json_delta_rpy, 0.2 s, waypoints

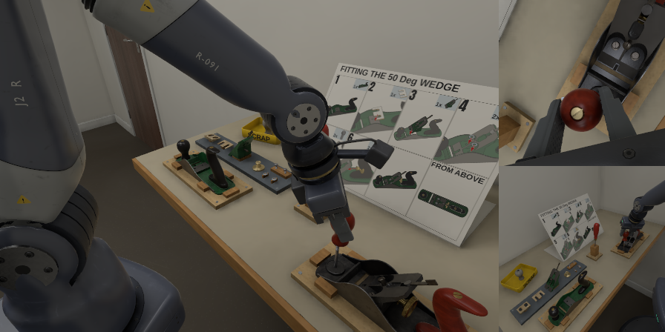R 307 -328 123, 24 -31 -92, -94 -31 -14, 38. Base. Camera -90 -360 464, 77 37 -51, 40 -92 -7

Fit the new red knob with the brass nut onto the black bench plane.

{"arm": {"position": {"x": -0.2, "y": 2.9, "z": -2.2}, "rotation": {"roll": 0.1, "pitch": 0.0, "yaw": 0.0}, "grip": 0.25}, "base": {"forward": -0.4, "left": 0.0, "turn_left": 0.0}}
